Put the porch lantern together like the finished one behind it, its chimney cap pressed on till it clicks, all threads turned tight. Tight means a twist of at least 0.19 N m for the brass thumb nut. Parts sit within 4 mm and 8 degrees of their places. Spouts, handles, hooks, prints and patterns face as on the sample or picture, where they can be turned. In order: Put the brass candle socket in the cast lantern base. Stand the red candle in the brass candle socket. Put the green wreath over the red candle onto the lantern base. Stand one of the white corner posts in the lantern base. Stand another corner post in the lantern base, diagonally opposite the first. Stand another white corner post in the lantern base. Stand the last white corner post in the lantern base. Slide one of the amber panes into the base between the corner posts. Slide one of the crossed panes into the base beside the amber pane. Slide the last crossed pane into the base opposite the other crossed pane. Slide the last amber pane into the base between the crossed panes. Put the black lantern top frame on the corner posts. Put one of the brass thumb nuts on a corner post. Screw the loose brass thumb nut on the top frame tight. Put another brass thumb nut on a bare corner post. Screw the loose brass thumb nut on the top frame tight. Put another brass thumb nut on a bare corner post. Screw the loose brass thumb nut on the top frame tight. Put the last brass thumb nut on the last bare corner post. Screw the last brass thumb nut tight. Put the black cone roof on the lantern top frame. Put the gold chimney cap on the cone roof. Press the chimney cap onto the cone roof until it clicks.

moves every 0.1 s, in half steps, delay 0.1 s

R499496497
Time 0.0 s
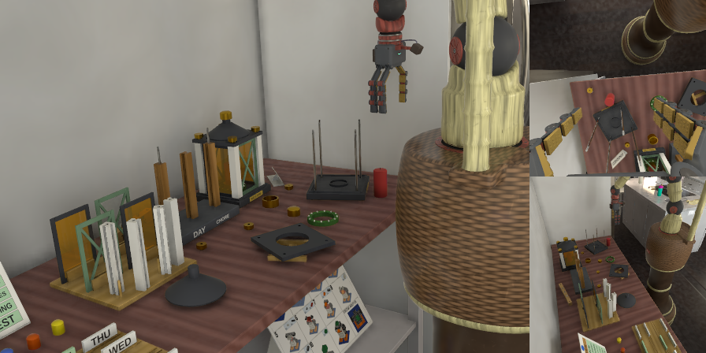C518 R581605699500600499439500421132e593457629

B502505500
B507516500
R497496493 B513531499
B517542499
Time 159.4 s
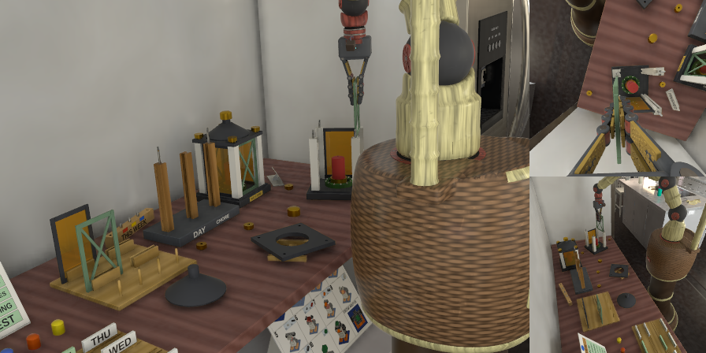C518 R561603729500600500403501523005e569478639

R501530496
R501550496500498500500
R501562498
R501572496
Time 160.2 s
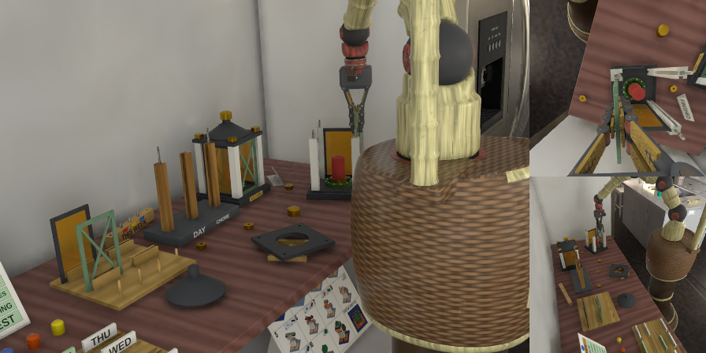C518 R561626729501600499403501522005e568490647

R499558497
R501540496
R501524496
R501516496
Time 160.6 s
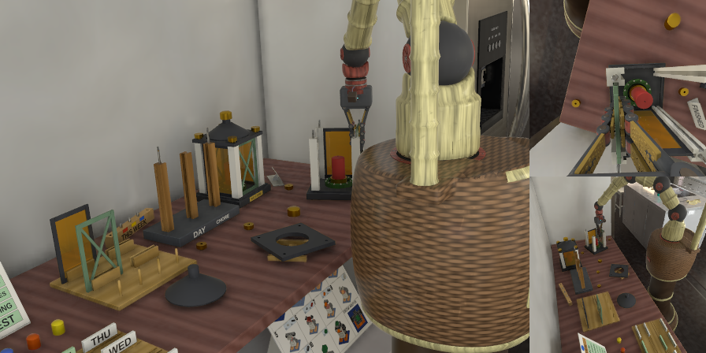C518 R561640729501600500403501522005e568498651

R499512497
R501506498
hold
hold
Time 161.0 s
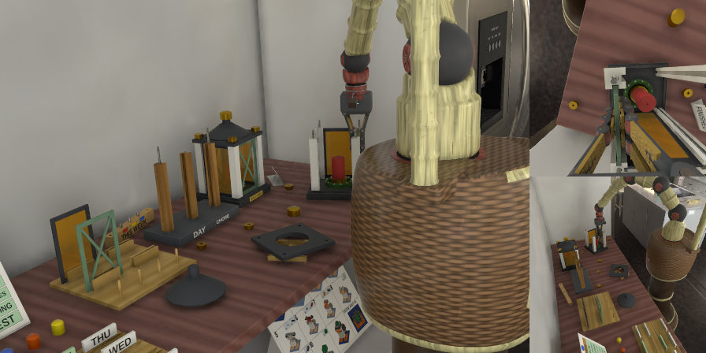C518 R561643729500600500403500522005e568501652

hold
R501500496500500500513
hold
hold
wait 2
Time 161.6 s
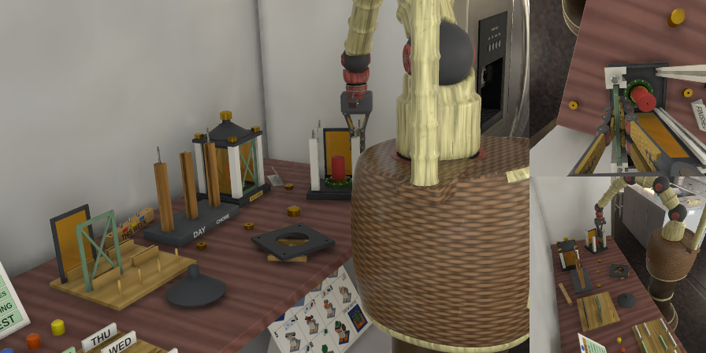C518 R561643729500600500403500522007e568501652

hold
R499492497
hold
hold
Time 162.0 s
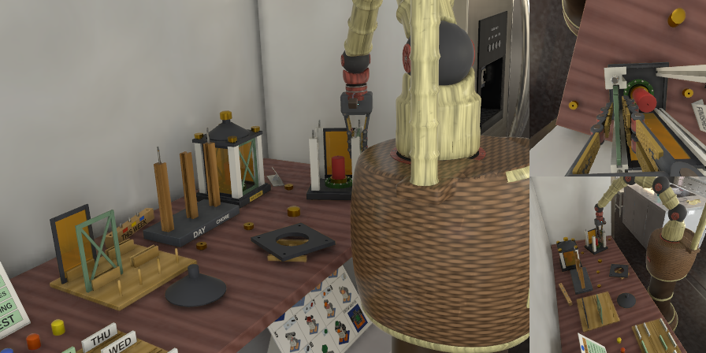C518 R561644729500600500403500522019e568501652

hold
R499478497
R499456497
R501428498
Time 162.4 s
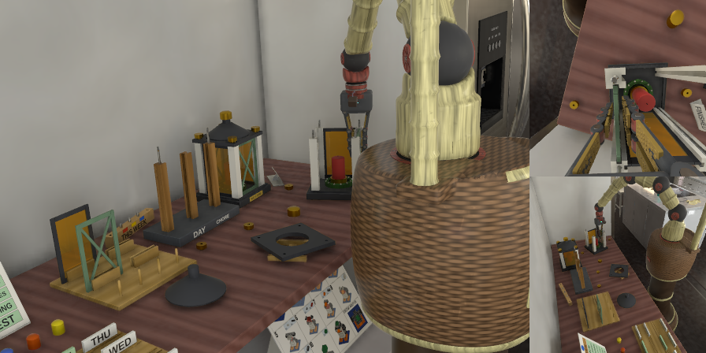C518 R561641729500600500403500522019e568500652

R502414494
R501404496
R497406493
R485408487500502500500
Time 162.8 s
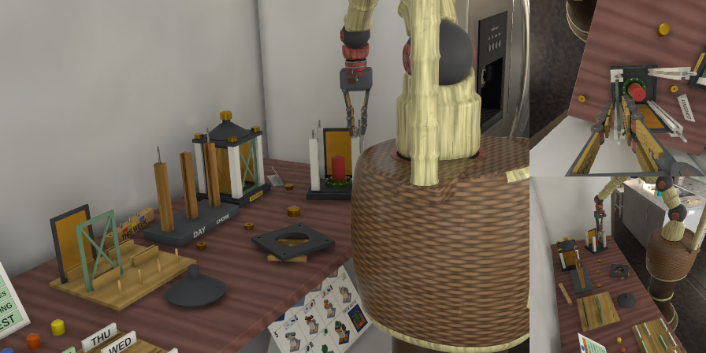C518 R561623728500600500403500522019e569489646

R468418473
R444448451498504499500
R423478435498504499500
R412496427500506500500
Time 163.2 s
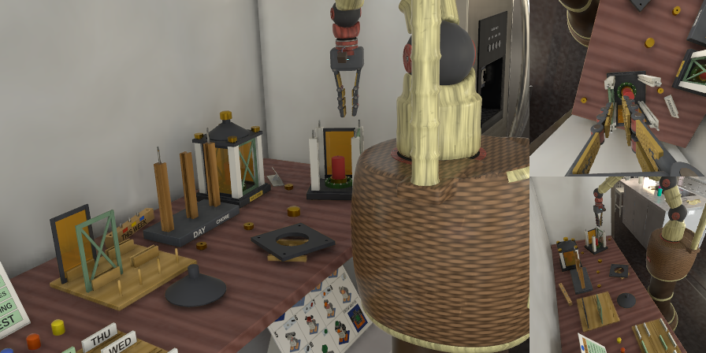C518 R552609721501600500403501525019e566478637

R411496429500506500500
R415498426499506502500
R416500428499506502500
R415500429499506502500
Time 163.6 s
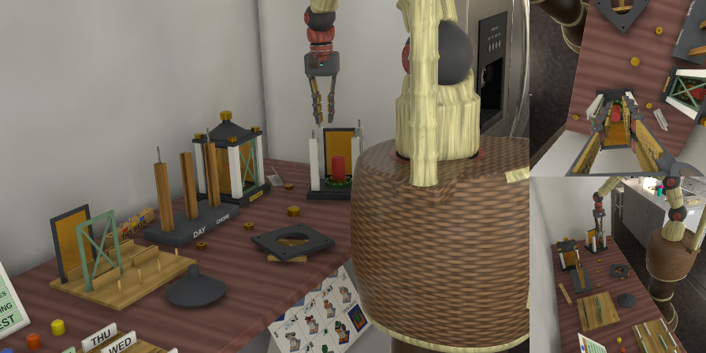C518 R533610706501600501404501529019e557473629

R414502428499506502500
R412502427499506502500
R412504427499506502500
R414502428499504502500
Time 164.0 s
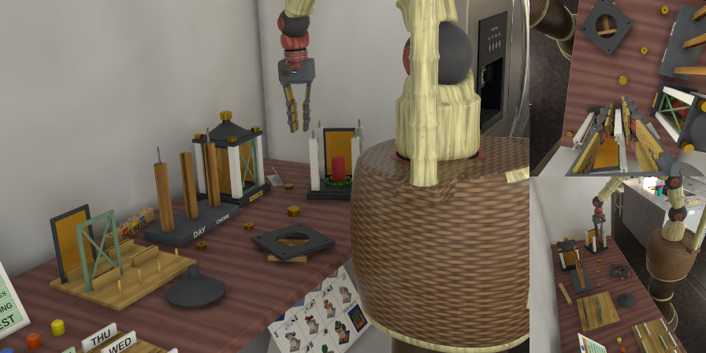C518 R514611691501600501406501533019e548470621

R415504426499504502500
R414504428499506502500
R414504428499506502500
R414504428499506502500
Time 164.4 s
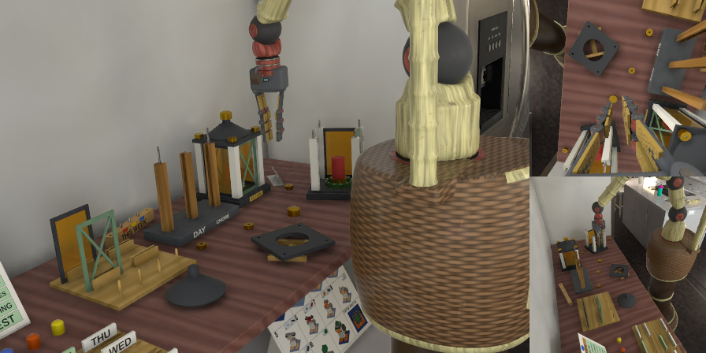C518 R495612675501600501407501537019e539469614

R415504429499506502500
R415504429499506502500
R415504429499506502500
R414504431499506502500
